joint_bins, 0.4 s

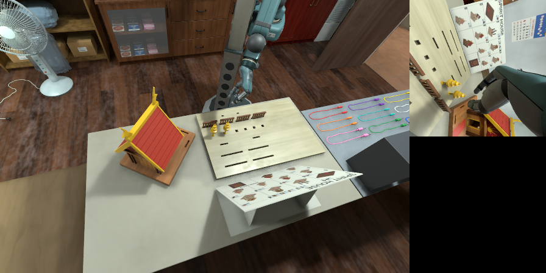R joints 97 39 102 -10 -50, -32 -644 1003, -50 -30 -81, 51 -86 0, 10, tips 15 29 124, 15 64 126, 7 44 74. Torso joints 706. Base. Camera -43 -1253 1588, -8 54 -84, 96 26 8

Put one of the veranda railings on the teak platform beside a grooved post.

127 161 123 103 130 29 128 128 128 128 128 128 128 128 128 128 128 128 128
